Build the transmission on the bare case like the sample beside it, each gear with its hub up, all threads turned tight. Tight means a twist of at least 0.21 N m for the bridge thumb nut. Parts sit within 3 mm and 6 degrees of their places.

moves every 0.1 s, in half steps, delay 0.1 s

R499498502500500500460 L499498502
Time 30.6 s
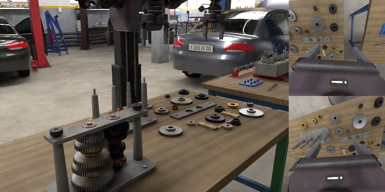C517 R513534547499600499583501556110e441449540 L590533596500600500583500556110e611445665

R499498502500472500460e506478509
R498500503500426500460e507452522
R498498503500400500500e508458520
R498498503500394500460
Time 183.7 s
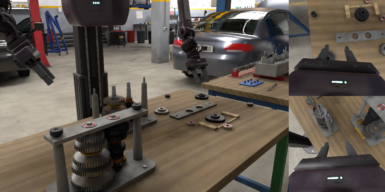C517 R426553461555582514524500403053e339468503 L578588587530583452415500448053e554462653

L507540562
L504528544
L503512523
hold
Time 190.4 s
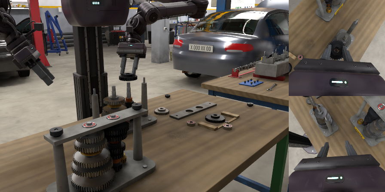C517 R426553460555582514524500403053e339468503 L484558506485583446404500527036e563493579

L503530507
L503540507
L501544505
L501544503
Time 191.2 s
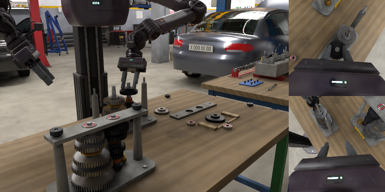C517 R426553460555582514524500403053e339468503 L485574506485583446404500527036e562499583

L501518503
L502508504
hold
hold
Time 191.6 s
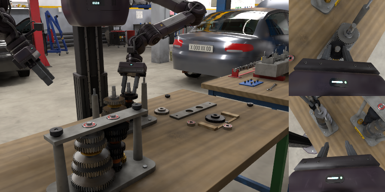C517 R426554460555582514524500403053e339468503 L485578506484583446404500527036e562500583

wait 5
L502498504500500500517
hold
hold
hold
hold
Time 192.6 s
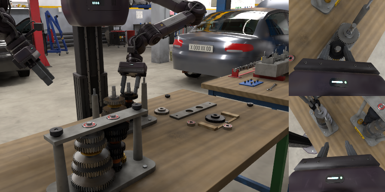C517 R426553460555582514524500403053e339468503 L485578506484583446404500527053e562500583

hold
L502488508
L510462518
L526446534
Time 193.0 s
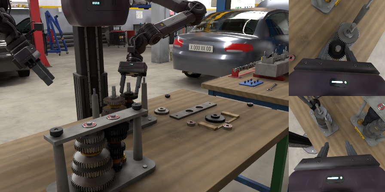C517 R426554460555582514524500403053e339468503 L485576507485583446404500527053e563498585

L547444554500502500500
L565462567
L572492574500504500500
L574516575
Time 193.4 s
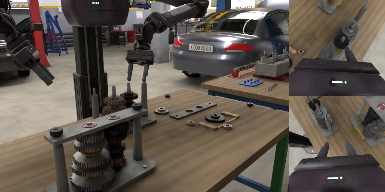C517 R426553460555582514524500403053e339468503 L497566519484583446404500528053e569488606

L572532574500502500500
L568546569500502500500
L565558562498502499500
L553574552
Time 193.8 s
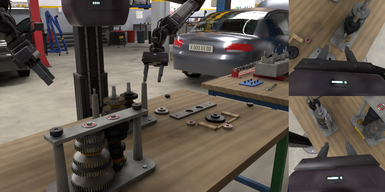C517 R426553461555582514524500403053e339468503 L513574534483583446405500530053e567481627

L537588539500502500500e499512495
L524586526
L512568512
L501542505
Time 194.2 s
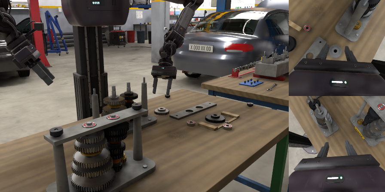C517 R426553460555582514524500403053e339468503 L520593542482583447405500531053e567486624

L499516502
hold
hold
hold
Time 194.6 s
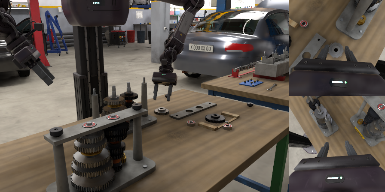C517 R426553460555582514524500403053e339468503 L520596542482583446405500531053e567487623

hold
hold
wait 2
L501516498
L502532497
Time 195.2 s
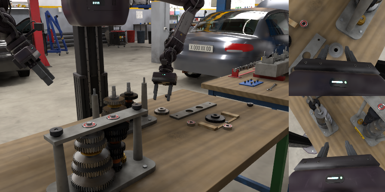C517 R426553461555582514524500403053e339468503 L520598541483583446405500531053e567488622

L501540498
L500542500
L499534502
L501524503
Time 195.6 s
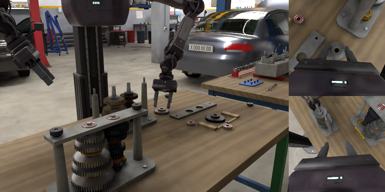C517 R426553460555582514524500403053e339468503 L520606541482583447405500531053e566493618

L501512503
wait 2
L499502502500500500460
L499502502500500500460
L499502502500500500460
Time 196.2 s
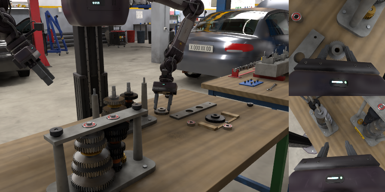C517 R426553461555582514524500403053e339468503 L521608541482582446405500531053e566494617

hold
hold
L501502503500500500461
L502496501
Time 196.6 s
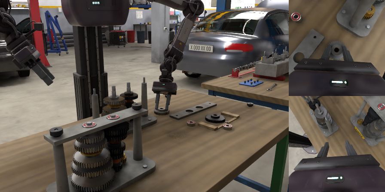C517 R426553461555582514524500403053e339468503 L520608541482582446405500531037e566494617

L501474498
L498442492500500500500
L494416478
L492402467
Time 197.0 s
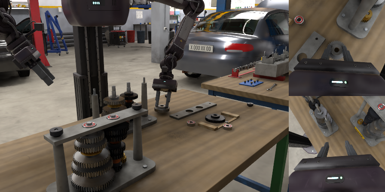C517 R426554460555582514524500403053e339468503 L520602540482583447405500531037e567491620

L490398459
L491400453
L490402450
L488402451e509476473
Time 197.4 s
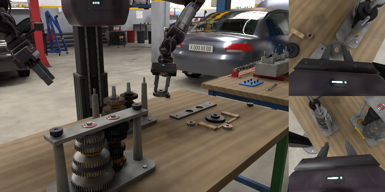C517 R426553461555582514524500403053e339468503 L519581531483583447405500531037e568483622

L480402451500498500500
L471406450
L456418448
L440432448
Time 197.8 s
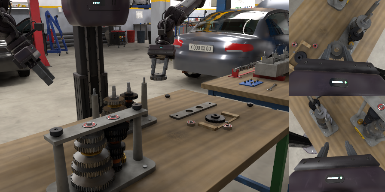C517 R426553460555582514524500403053e339468503 L513557518483583447405500530037e571479610

L421462453498498499500
L406492458e483520373
L400510461499498502500e469524372
L403518460499498502500
